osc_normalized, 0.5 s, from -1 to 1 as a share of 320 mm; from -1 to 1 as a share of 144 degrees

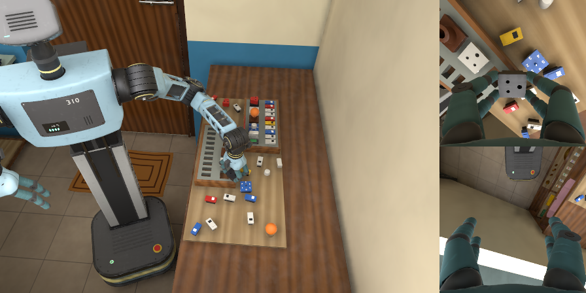R 380 -130 427, 0 0 -100, 0 100 0, 112, tips 19 -66 131, 19 66 131, -19 66 131, -19 -66 131. L 229 507 102, -7 2 -100, 89 45 -5, 39, tips 18 27 130, 19 -29 131, -19 -29 131, -19 27 130. Base. Camera 926 226 1132, -62 20 -76, 30 95 0

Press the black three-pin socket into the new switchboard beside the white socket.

[0.000, 0.000, 0.000, 0.000, 0.000, 0.000, -1.00, 0.000, 0.000, 0.000, 0.000, 0.000, 0.000, 0.000, 0.000, 0.000, 0.000, 0.000, 0.000, -0.075, -0.053, -0.035, -0.002, 0.004, 0.190, 0.57, 0.000, 0.000, 0.000, 0.000, 0.000, 0.000, 0.000, 0.000, 0.000, 0.000, 0.000, 0.000, 0.000, 0.000, 0.000]
